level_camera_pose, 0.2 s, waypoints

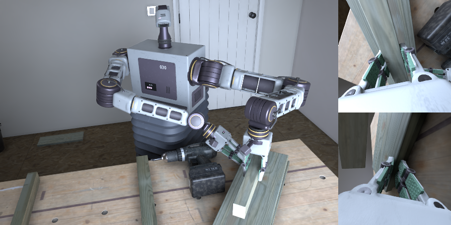R 245 747 945, 74 56 -38, -50 83 26, 16. L 246 666 766, 0 100 -1, -89 0 46, 36. Camera 798, -3 49 87, 100 6 0
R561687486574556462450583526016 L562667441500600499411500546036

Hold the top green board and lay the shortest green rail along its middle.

R561688486573557463449582527014 L564673442500600499411500546000
